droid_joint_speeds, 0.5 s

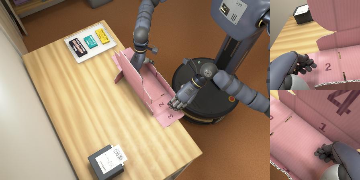R joints 56 25 -59 88 60 -85 45, 536 -57 821, -45 15 -88, 88 22 -41, 88, tips 14 -4 125, 21 99 125, 4 99 125, -12 98 122, -28 99 105. L joints 42 47 -59 123 24 -82 92, 506 155 831, 12 -29 -95, -93 -37 0, 75, tips 15 -2 124, 21 -92 125, 4 -92 125, -13 -92 121, -27 -93 107. Torso joints 634. Base. Camera 938 506 1891, -24 -41 -88, -86 52 -1

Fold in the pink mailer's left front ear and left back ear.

[0.00, 0.00, 0.00, 0.00, 0.00, 0.00, 0.00, 0.23, 0.003, -0.001, 0.001, 0.000, 0.000, 0.000, 0.000, -0.002, 0.002, -0.001, 0.003, -0.001, 0.000, 0.000, 0.000, -0.01, 0.00, 0.00, -0.01, -0.01, 0.01, 0.00, 0.22, 0.000, 0.000, 0.000, 0.000, 0.000, 0.000, 0.000, 0.000, 0.000, 0.000, 0.000, 0.000, 0.000, 0.000, 0.000, 0.000, 0.000, 0.000, 0.000]
